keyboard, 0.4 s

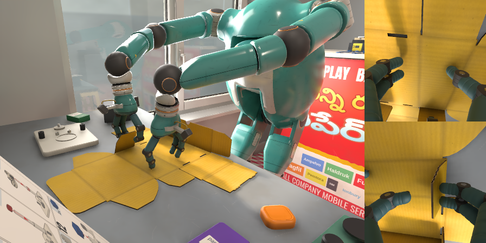R -158 305 705, 12 99 -11, -70 16 70, 40, tips 0 -29 129, 12 28 130, -12 28 131. L -52 322 628, -9 98 20, -70 9 -71, 68, tips 0 43 144, 12 -43 145, -12 -43 145. Base. Camera 344, 0 32 95, 100 0 0

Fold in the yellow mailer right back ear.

R> d19 f28 s20 i4 j5 x1 index 0 1 1 L> z2
